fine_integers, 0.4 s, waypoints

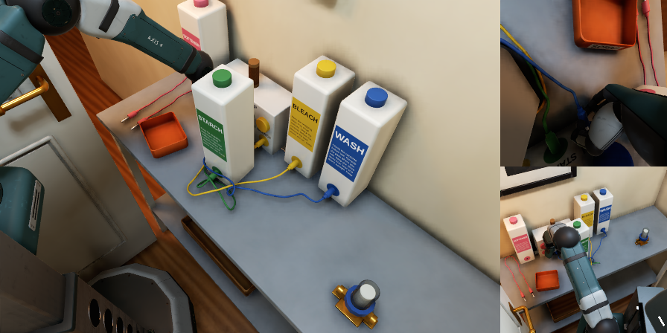R 322 -561 32, -26 -67 -69, 57 47 -67, 3, tips 20 34 106, 19 58 108, 7 46 62. Base. Camera -374 -441 760, 58 -14 -80, -25 -97 -1
32165,-56105,3214,10373,26957,-12299,277,1993,3393,10572,1861,5772,10794,657,4567,6247,0,0,0

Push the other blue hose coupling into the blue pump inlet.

32233,-56188,3307,10390,26912,-12328,0,1956,3288,10588,1831,5880,10801,659,4565,6256,21,0,0
